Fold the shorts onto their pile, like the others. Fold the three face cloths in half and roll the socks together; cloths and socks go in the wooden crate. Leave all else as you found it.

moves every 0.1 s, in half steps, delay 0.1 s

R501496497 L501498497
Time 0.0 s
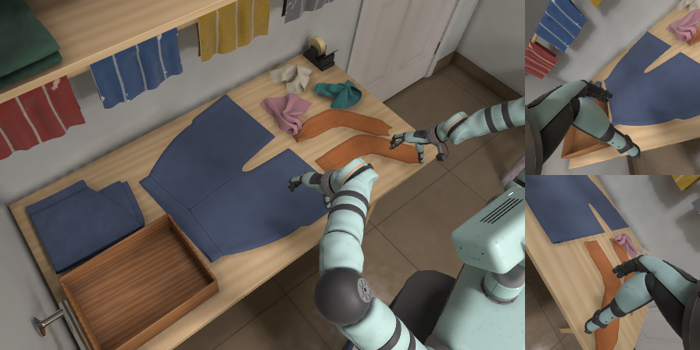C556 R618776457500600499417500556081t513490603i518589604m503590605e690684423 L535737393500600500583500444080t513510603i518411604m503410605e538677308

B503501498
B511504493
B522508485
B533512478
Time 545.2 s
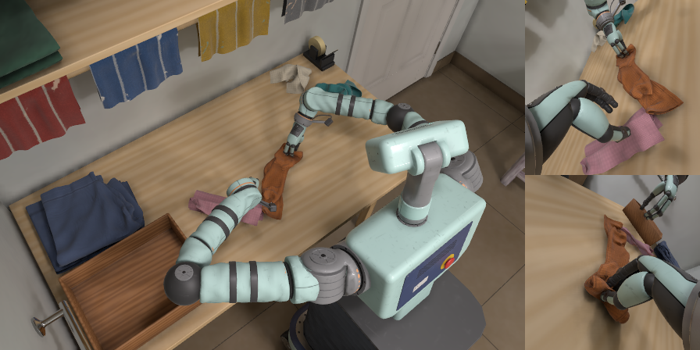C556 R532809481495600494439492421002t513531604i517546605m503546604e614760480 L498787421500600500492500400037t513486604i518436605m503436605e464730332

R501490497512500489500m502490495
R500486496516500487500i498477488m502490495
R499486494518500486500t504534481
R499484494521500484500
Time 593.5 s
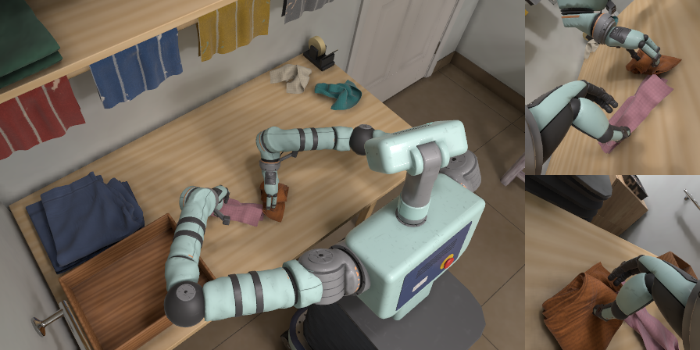C556 R513804431500600501495501400046t513509604i518568605m503568605e583764461 L475786412500600500468500405037t513486604i518436605m503436605e467726320

R504494498483500502500
R504494498482500500500
R504494498482500500500
R504494498483500502500
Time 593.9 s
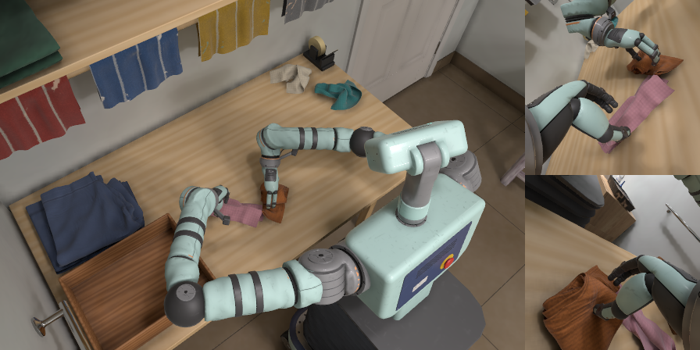C556 R513803430499599487495487401045t513510604i518568605m503568605e584766460 L475786412500600500468500405037t513486604i518436605m503436605e467726320

R502494499489500501500
hold
Rt499501501
R504498500
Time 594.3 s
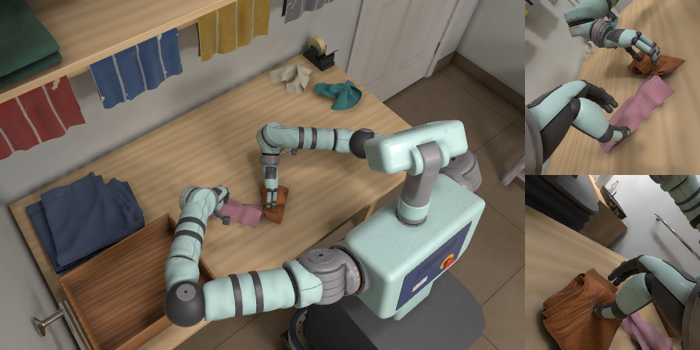C556 R513802430499598479495479402045t513511604i518568605m503568605e584767460 L474786412500600500468500405037t513486604i518436605m503436605e467726320

hold
hold
R502480499503504501500t500497500i500503501m500503501
R503466501506506499500t500493499i500506500m500505500
R505470504506508499500
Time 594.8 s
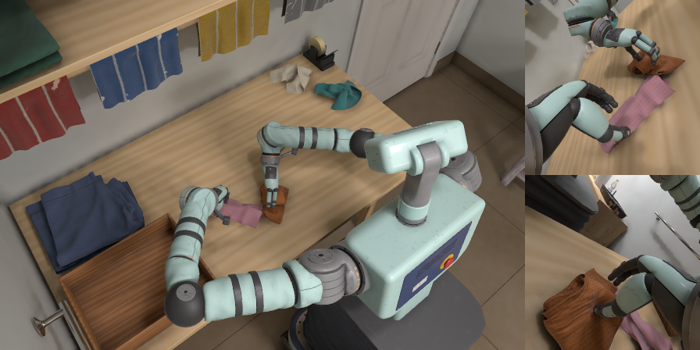C556 R513801430498598480494480402046t512511605i518569605m503569605e584766460 L474786412500600500468500405037t513486604i518436605m503436605e467726320

R506480511504510500500m500503500
R509490531504510500500t500499500
R515498551504510500500
R519500558504510498500
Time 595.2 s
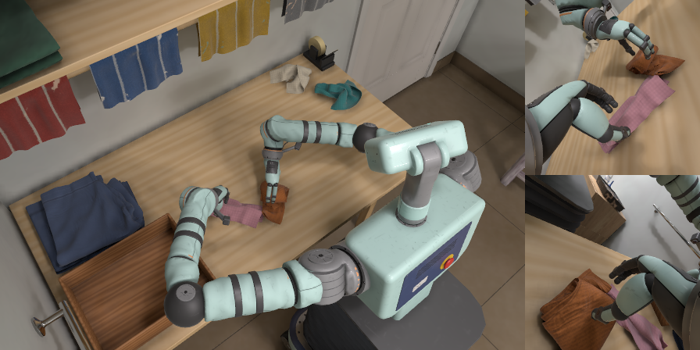C556 R514797434498599485487485402056t512505604i518574605m503574605e587764464 L474786412500600500468500405037t513486604i518436605m503436605e467726320

R520500555502508499500
R514504536492506502500
R506508515479504504500
R503514505473502505500
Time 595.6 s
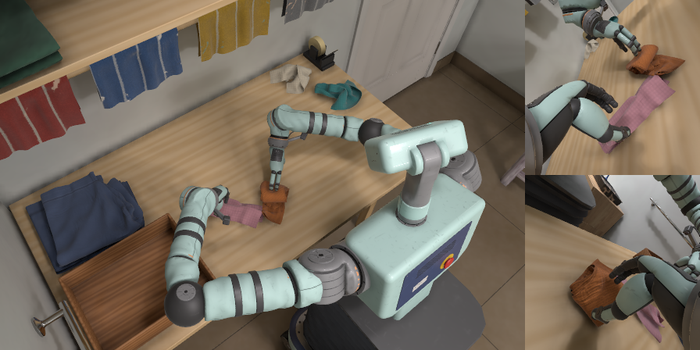C556 R517798445497599484481484403056t512505605i518574605m503574605e592765467 L475786412500600500468500405037t513486604i518436605m503436605e467726320

R504520503471500506500
R505522502472500508500
R505524502474500507500
R504522503478500505500
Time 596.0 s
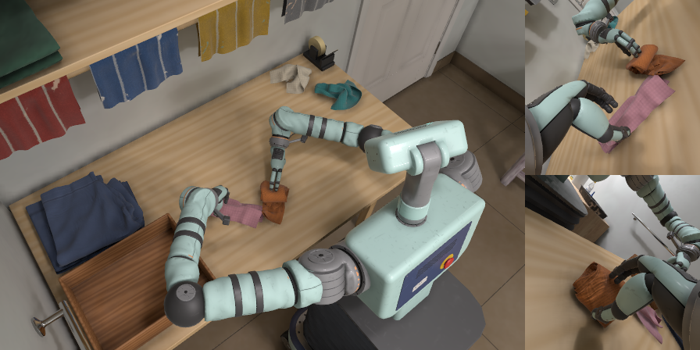C556 R517802445492593463481462409056t512505605i518574605m503574605e592770465 L474786412500600500468500405037t513486604i518436605m503436605e467726320

R503518501481500503500
R504510498490500503500
hold
hold
